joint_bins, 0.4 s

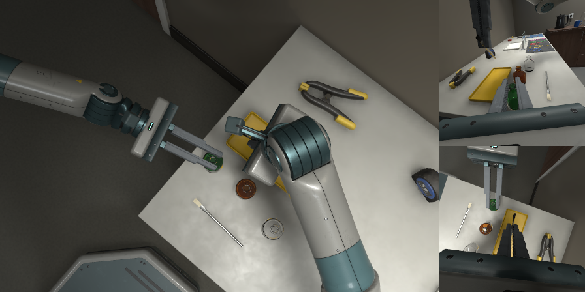R joints 77 13 -60 85 -105 100 -35, 670 23 161, 7 24 -97, 98 18 12, 5. L joints 82 51 -115 106 26 19 -137, 599 74 69, 25 -93 -26, -97 -26 0, 19. Torso joints 648. Camera 501 -19 1005, 14 11 -99, 64 -77 0

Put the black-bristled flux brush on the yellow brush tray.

136 115 82 117 100 128 144 0 128 128 128 128 128 128 128 1 128
